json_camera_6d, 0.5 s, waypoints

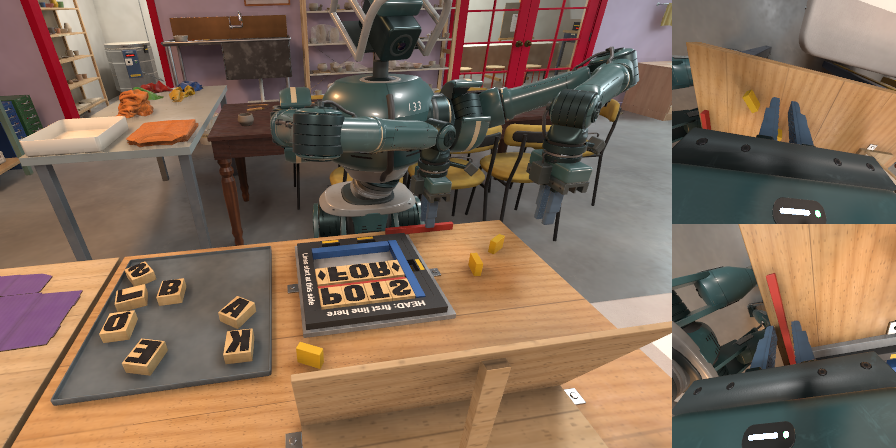R 223 -11 907, 2 87 50, 15 49 -86, 22. L 417 -17 745, 3 87 50, 15 49 -86, 14. Base. Camera 482, -2 -87 -50
{"right": {"position": [0.223, -0.011, 0.907], "rotation": [0.988, -0.098, 0.120, 0.153, 0.489, -0.859], "gripper": 0.022}, "left": {"position": [0.417, -0.017, 0.745], "rotation": [0.988, -0.102, 0.113, 0.148, 0.487, -0.860], "gripper": 0.014}, "base": [0.000, 0.000, 0.000]}

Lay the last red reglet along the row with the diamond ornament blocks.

{"right": {"position": [0.223, 0.000, 0.915], "rotation": [0.988, -0.102, 0.117, 0.153, 0.495, -0.855], "gripper": 0.022}, "left": {"position": [0.417, -0.017, 0.745], "rotation": [0.988, -0.102, 0.113, 0.148, 0.488, -0.860], "gripper": 0.014}, "base": [0.000, 0.000, 0.000]}
